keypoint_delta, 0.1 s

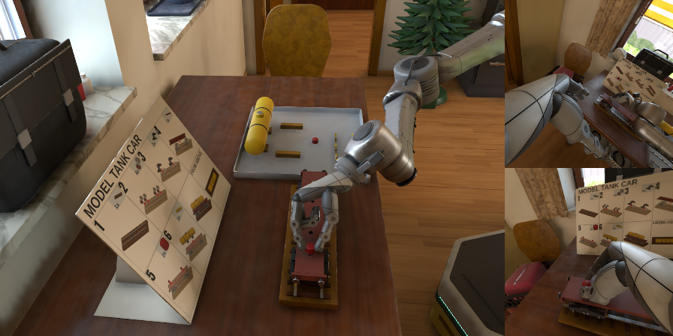R 83 606 596, -13 73 -67, -99 -2 17, 5, tips 16 35 134, 17 65 135, 7 48 70, -11 46 62. L 436 416 497, -47 57 67, 76 -12 64, 104, tips 9 10 133, 25 -112 135, 6 -113 135, -11 -113 131. Base. Camera 707, -3 58 81, 100 5 0

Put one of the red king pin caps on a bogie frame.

R499504500496501501506501499t501506499i501495499m500500500r500501499 L500500500 B500500500
